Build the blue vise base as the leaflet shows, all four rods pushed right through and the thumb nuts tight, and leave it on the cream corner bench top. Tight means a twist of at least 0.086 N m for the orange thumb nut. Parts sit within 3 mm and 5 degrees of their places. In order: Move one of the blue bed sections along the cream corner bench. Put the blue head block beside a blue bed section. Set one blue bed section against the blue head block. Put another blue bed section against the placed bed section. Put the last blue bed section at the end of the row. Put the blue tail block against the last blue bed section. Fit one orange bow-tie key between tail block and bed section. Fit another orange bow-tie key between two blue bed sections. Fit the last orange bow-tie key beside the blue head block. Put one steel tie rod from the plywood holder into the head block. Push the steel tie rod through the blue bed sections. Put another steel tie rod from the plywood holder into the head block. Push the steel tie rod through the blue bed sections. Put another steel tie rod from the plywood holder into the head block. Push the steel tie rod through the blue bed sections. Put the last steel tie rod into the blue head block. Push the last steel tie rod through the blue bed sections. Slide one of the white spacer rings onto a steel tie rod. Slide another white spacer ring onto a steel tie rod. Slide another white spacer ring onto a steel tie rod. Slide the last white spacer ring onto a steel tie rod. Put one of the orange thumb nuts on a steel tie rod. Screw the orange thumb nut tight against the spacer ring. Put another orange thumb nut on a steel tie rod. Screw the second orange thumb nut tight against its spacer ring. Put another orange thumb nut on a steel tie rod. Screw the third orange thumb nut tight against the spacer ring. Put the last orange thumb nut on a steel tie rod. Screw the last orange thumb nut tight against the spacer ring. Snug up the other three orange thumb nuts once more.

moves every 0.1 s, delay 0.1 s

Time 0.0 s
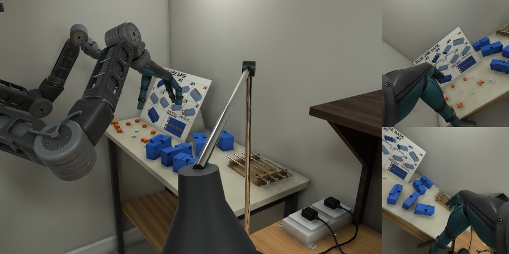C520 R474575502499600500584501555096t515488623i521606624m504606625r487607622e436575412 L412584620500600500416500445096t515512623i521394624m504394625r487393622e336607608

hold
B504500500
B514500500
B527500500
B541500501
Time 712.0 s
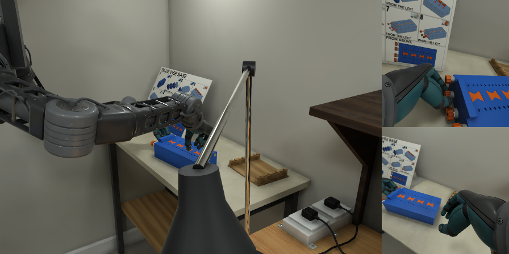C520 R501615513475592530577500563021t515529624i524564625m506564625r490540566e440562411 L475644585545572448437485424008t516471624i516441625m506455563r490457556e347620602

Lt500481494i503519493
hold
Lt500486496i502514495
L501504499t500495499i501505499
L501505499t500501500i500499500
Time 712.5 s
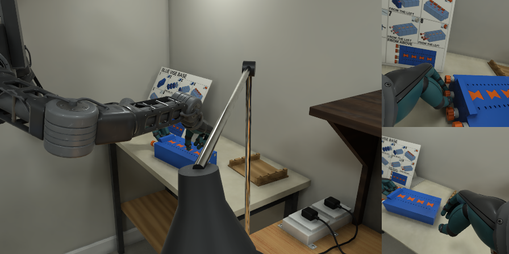C520 R501615513475592530577500563021t515529624i524564625m506564625r490540566e440562411 L475644585547573450436488424008t516471624i516441625m506455563r490456556e346621601

L501504499499499501500t500503500i500497500
L501504499497499503500i500497500e504498502
L502504501490500511500t500501500
L503502503482500520500
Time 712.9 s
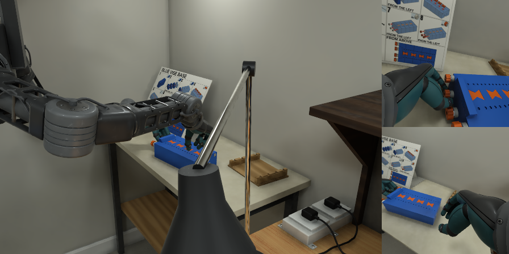C520 R501615513475592530577500563021t515529624i524564625m506564625r490540566e440562411 L475645585545572447437483424013t516474624i516437626m506455563r490456556e347620601

L505500504478500524500t500498500i500497500m500500502r500501502
L504500503478500524500t499499500i500506500m500502512r500503511
L501499502486500516500i500506500r500503510
L500499501i500507500
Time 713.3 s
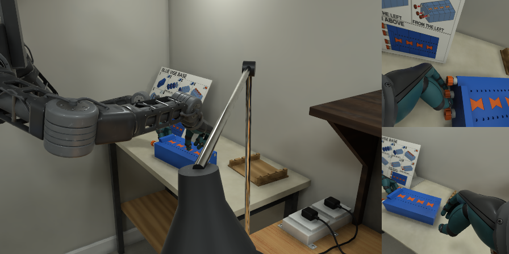C520 R501615513475592530577500563021t515529624i524564625m506564625r490540566e440562411 L475646585522564427450443435012t515475624i516439626m506457570r490459562e360616604

hold
Lt500491498i501509497m500499499r500500499
Lt501484496i503516494m500500497r500500497
Lt502479494i504520491m500500497
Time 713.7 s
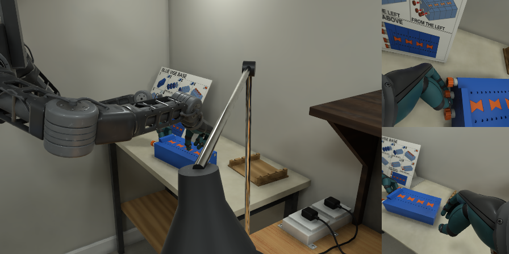C520 R501615513475592530577500563021t515529624i524564625m506564625r490540566e440562411 L475645585520564426451441436009t515473624i516442626m506456574r490460565e362615604

Lm500500497r500500497
L500499500500500499500t502479494i503520491m500500497r500500497
Lm500500497
Li496521491m500500497r500500497
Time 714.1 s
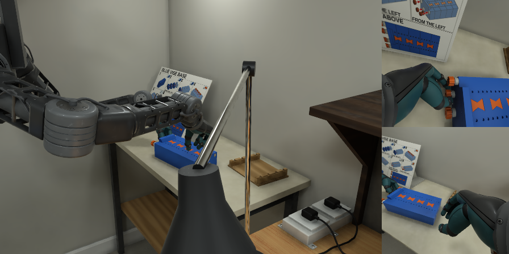C520 R501615513475592530577500563021t515529624i524564625m506564625r490540566e440562411 L475646586521564426451441436007t517472624i528444626m506457570r490460561e362615604

Li489516493m500500497
Lt501478493i489517493m500500497r500499497
L500500500t505478493i494521491m500500497
L499501501m500500497r500499498
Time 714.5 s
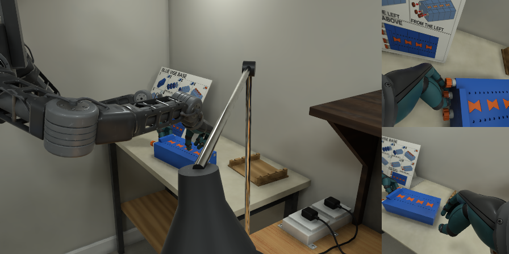C520 R501615513475592530577500563021t515529624i524564625m506564625r490540566e440562411 L476645585521564426450442436007t509472624i517443626m506456565r490459557e362615604

Li503522491m500499498r500499499
Lt506479494i499520491r500499499
Lt505482495i499518492m500499499r500499499
hold
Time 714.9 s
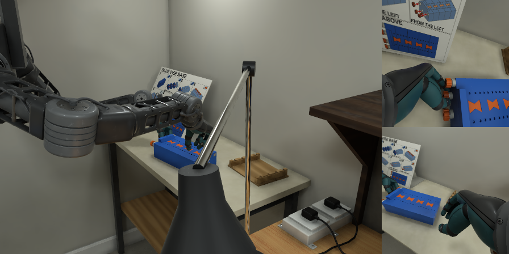C520 R501615513475592530577500563021t515529624i524564625m506564625r490540566e440562411 L476645585521564426450441436008t510472624i519444626m506455563r490457556e362615604

Lt505481495i500519492
Lt507478494i504521491
L498500500504501497500t506478494
L496500500509501492500
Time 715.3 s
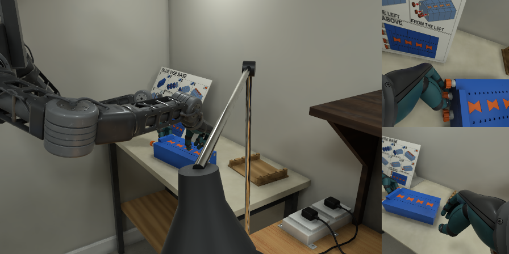C520 R501615513475592530577500563021t515529624i524564625m506564625r490540566e440562411 L476645585521564426450442436008t509473624i516445625m506455562r490457556e362615604

L496500500511500488500t505478494
L496500500512500487500
L497500499512500487500
L497501499512500487500t501478493
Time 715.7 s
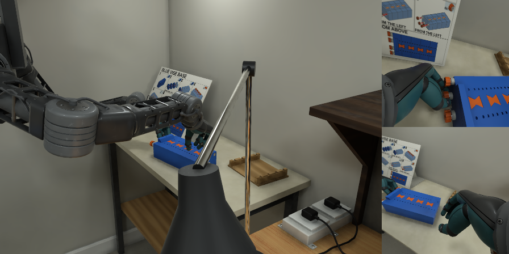C520 R501615513475592530577500563021t515529624i524564625m506564625r490540566e440562411 L475644585532570436441462428009t511473624i517444626m506455562r490457556e355617604

L498501500510500490500
L500500500500500500500t499478494i504523490
hold
Lt498479494i504524489
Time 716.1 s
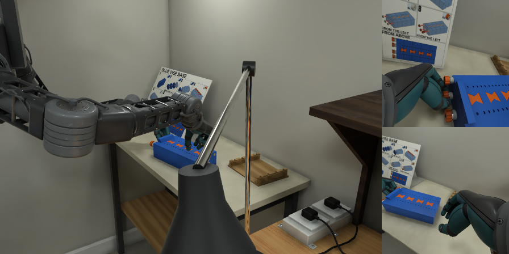C520 R501615513475592530577500563021t515529624i524564625m506564625r490540566e440562411 L475644585537571440439470427009t510473624i516443626m506455562r490457556e351619603

hold
hold
Lt497480494i502522491
Lt498490497i500511496
Lt500501500i500499500
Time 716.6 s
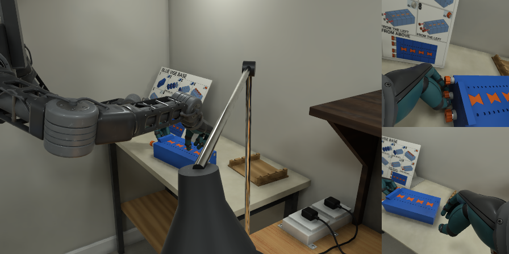C520 R501615513475592530577500563021t515529624i524564625m506564625r490540566e440562411 L475644585537571440439469427009t510473624i518443626m506455562r490457556e352619603

Lt500503500i500498500
Lt500504500i501496500
Lt501505500i499490499m500501503r500501503
Lt503502500i498490499m500501504r500502506
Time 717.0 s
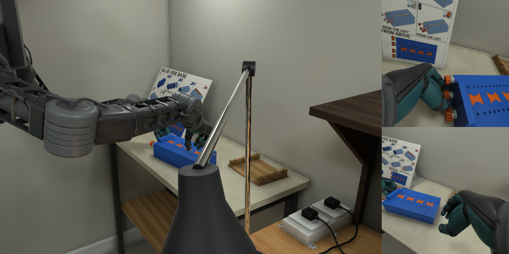C520 R501615513475592530577500563021t515529624i524564625m506564625r490540566e440562411 L475645585537572441439470426014t511476624i518439626m506455563r490457556e352619603

Lt503497500i498494499m500500506r500502507
Lt503495500i499500500m500500506r500501506
Lm500500506r500500504
Lm500500505
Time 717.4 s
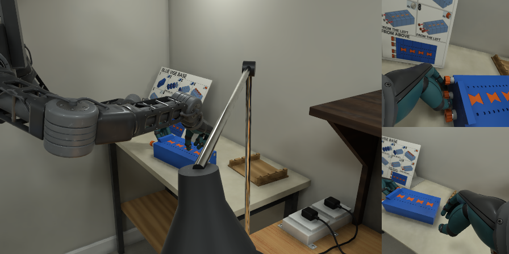C520 R501615513475592530577500563021t515529624i524564625m506564625r490540566e440562411 L475644585537572441439470427016t514475624i516432625m506456570r490460564e352619603

Lt501498500m500500502r500500502
Lm500500502
Lt501497500
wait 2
L500501501
L500502501t501497500
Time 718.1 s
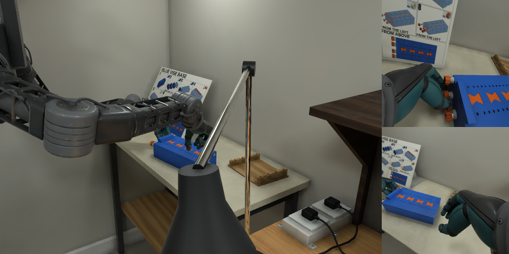C520 R501615513475592530577500563021t515529624i524564625m506564625r490540566e440562411 L475645585537572441439470427014t515474625i516433626m506456574r490460566e351619603

hold
hold
Lt501496499
hold
Lt500496499
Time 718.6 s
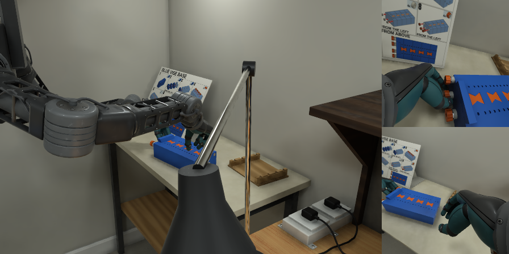C520 R501615513475592530577500563021t515529624i524564625m506564625r490540566e440562411 L474645585537572441439470427014t516473625i516433626m506456574r490460566e351619603

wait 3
L499499500499499501500t499497499
L497499500498497503500t499498499
L496498503495498505500
L494498507493499507500t499499500
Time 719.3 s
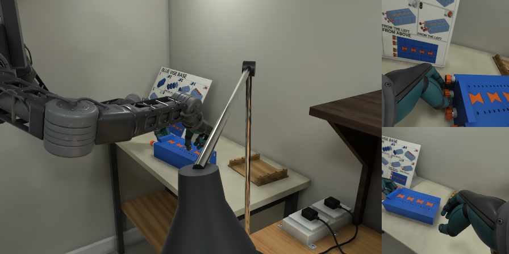C520 R501615513475592530577500563021t515529624i524564625m506564625r490540566e440562411 L474645585537571440441468426012t516472624i516433626m506456574r490460566e351619603

L493498511490500510500t499502501
L493498511489500512500t500502501
L496498507493500508500t500502500
L499498502497500503500
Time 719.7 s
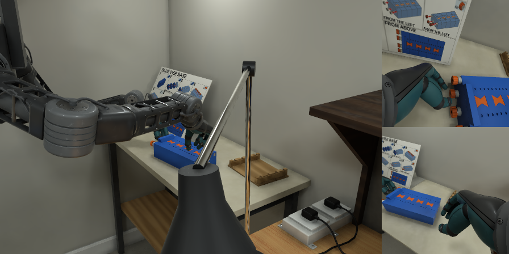C520 R501615513475592530577500563021t515529624i524564625m506564625r490540566e440562411 L471644589527567430448449431013t515473625i516433626m506456574r490460566e355617606

hold
hold
L500500500
hold
hold
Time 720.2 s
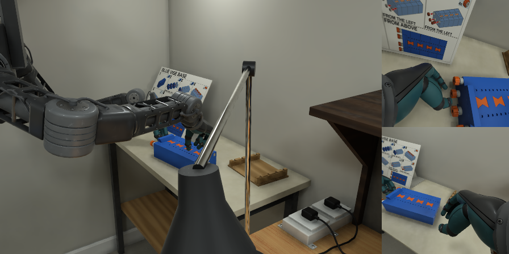C520 R501615513475592530577500563021t515529624i524564625m506564625r490540566e440562411 L470643589526566429449448432014t515473624i516433626m506456574r490460566e355616606

hold
L505494505501505499500t500501500i499499500
L511488510502509497500
L515484514503511496500
L514486511503510496500
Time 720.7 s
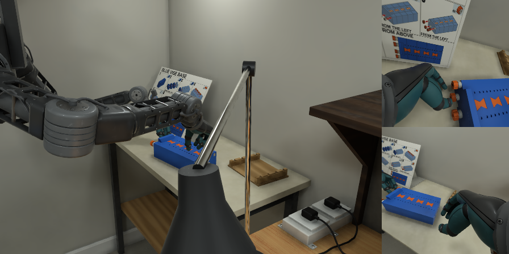C520 R501615513475592530577500563021t515529624i524564625m506564625r490540566e440562411 L473640592521567429442450436015t515474624i515432626m506456574r490460566e357615607

L511492503502506498500
L509499495
L508502491
L508502492500500500500
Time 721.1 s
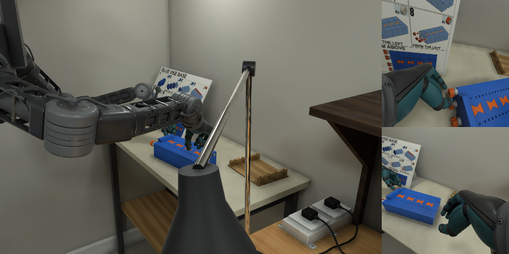C520 R501615513475592530577500563021t515529624i524564625m506564625r490540566e440562411 L478638592517568429436453439015t515474624i515432626m506456574r490460566e363612609

L505500496
hold
hold
hold
hold
